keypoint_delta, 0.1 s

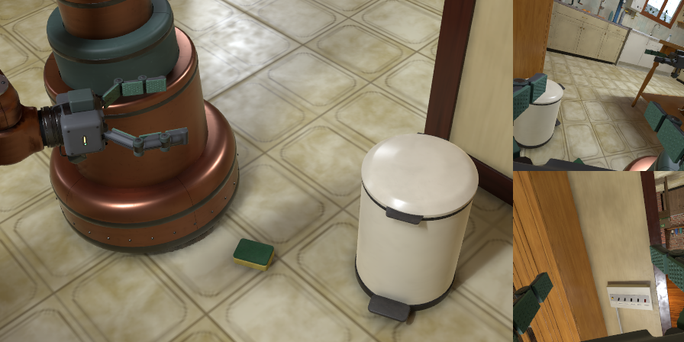R -172 677 831, 94 13 32, -32 4 95, 138. L -92 704 1406, 31 9 -95, -95 -6 -31, 138. Camera 1403, -4 71 71, 100 6 0

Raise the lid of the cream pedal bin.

R500529500 L500529500500499501500499501
